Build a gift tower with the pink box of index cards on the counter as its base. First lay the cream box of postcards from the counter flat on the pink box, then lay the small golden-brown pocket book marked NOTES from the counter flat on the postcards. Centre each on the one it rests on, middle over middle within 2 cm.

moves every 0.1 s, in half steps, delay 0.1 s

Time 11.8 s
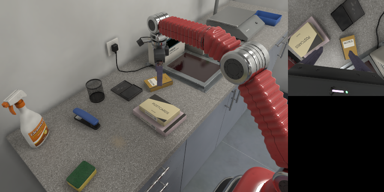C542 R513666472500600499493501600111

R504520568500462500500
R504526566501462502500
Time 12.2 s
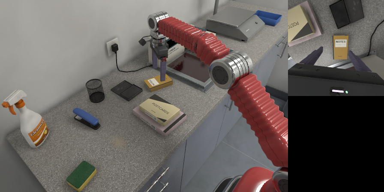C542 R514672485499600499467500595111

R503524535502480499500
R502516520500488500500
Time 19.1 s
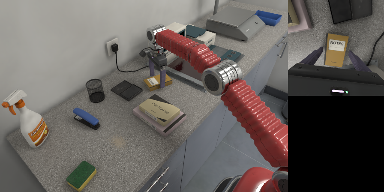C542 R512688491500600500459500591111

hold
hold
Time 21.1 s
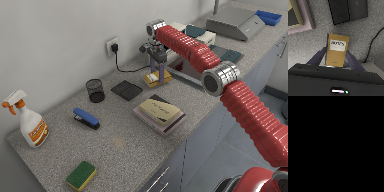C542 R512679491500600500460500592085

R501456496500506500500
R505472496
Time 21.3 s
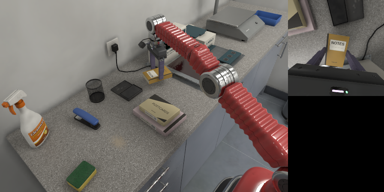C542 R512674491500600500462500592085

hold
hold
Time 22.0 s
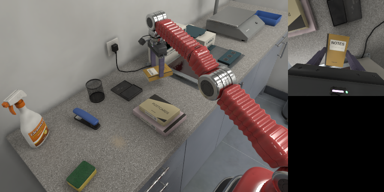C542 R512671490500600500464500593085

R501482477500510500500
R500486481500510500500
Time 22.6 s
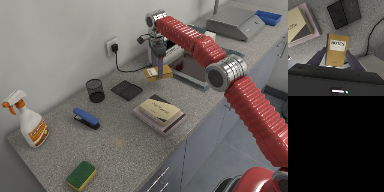C542 R512667481500600500480501598085

R499476425500542500500
R499482425500542500500
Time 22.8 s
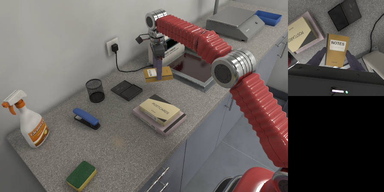C542 R511665474500600500495500600085

R499486423500542500500
R501492422500542500500
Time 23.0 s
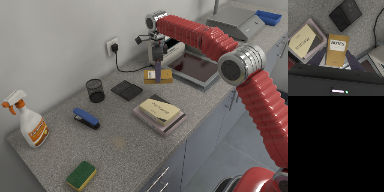C542 R511664466500600500510500600085

R500494420498540501500
R501496422498540501500
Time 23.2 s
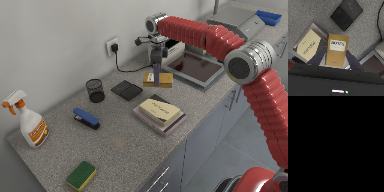C542 R511663459500600501524499597085

R499498423498540501500
R499500423500542500500
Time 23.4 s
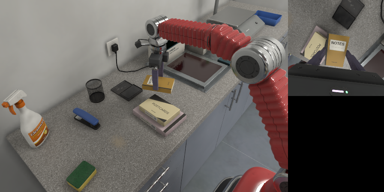C542 R511663451500600500538500593085

R499504425499542498500
R500508427499540498500
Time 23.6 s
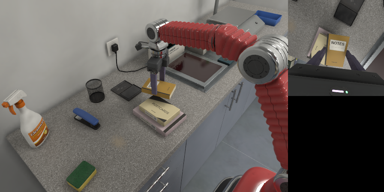C542 R511664443500600500551500586085

R499512431498538501500
R500514441498532501500
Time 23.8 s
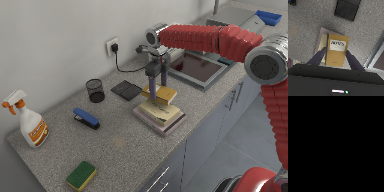C542 R511665436501600500562499578085

R499512458498522501500
R499508477500512500500
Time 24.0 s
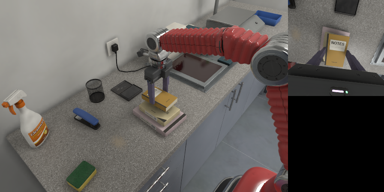C542 R510667430500600500570500571085

R499500490
R501498496500500500500
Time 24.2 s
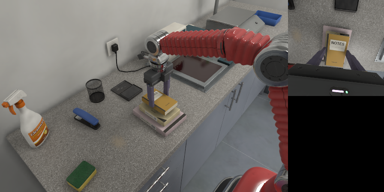C542 R510668429500600500573500569085

hold
hold
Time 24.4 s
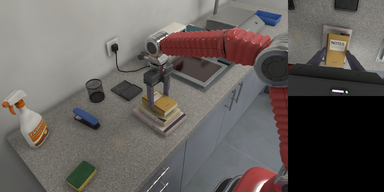C542 R510668428500600500573500569085

R500508500
R500518500
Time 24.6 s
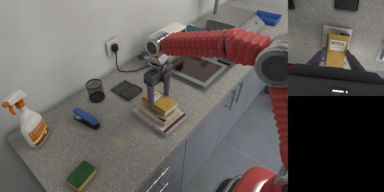C542 R510668428500600500573500569085

R500522500
R500516500
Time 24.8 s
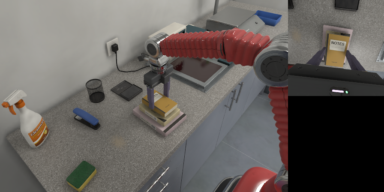C542 R510671428500600500573500569085

R500512500
R500508500500500500526
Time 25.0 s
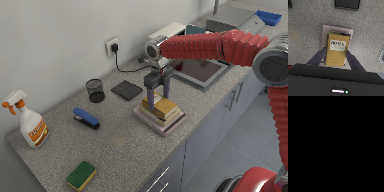C542 R510673428500600500573500569085

R500504500
hold
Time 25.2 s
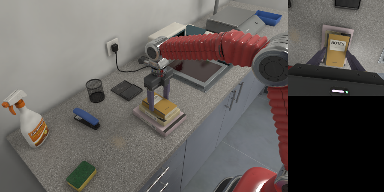C542 R510673428500600500573500569085

hold
hold
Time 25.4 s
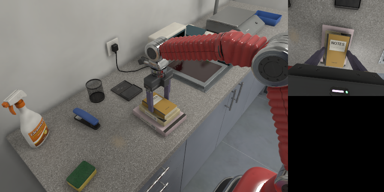C542 R510674428500600500573500569103

hold
hold
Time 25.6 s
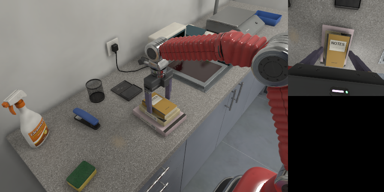C542 R510674428500600500573500569111

hold
R502476499500500500517
R502454499
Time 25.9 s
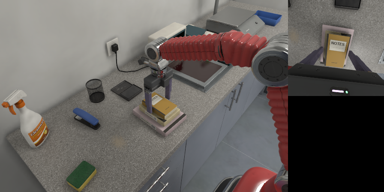C542 R510673428500600500573500569111

R500430500
R499420498
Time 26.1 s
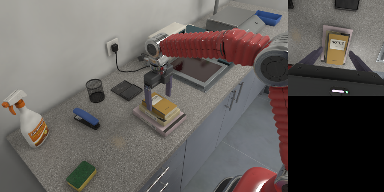C542 R510666428500600500573500569123

R499410498
R502410499
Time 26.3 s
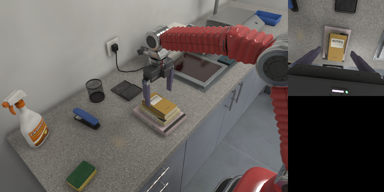C542 R510658428500600500573500569128

R502420499
R502432499
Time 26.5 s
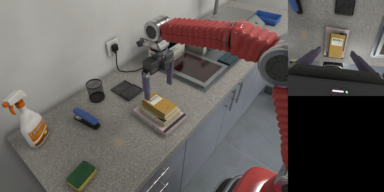C542 R510649428500600500573500569128

R500448500
R500462500501500502500
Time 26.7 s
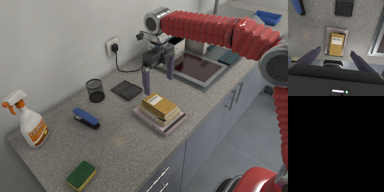C542 R510644428500600500573500569128

R500478500
hold
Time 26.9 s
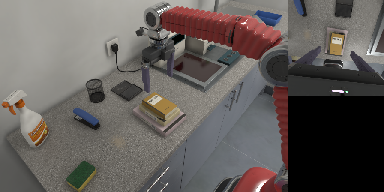C542 R510641428499600500573500569128

hold
hold
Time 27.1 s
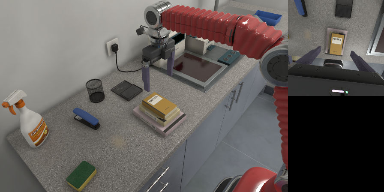C542 R510641428499600500573500569128

hold
hold
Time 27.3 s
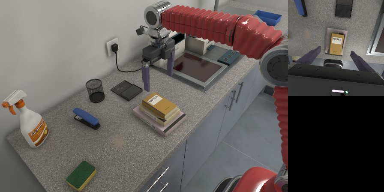C542 R510641428499600500573500569128

hold
hold
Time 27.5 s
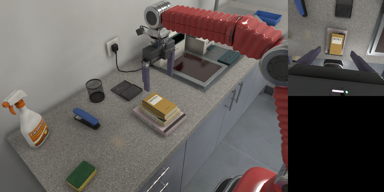C542 R510641428499600500573500569128

hold
hold
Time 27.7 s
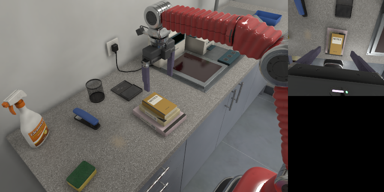C542 R510641428499600500573500569128

done
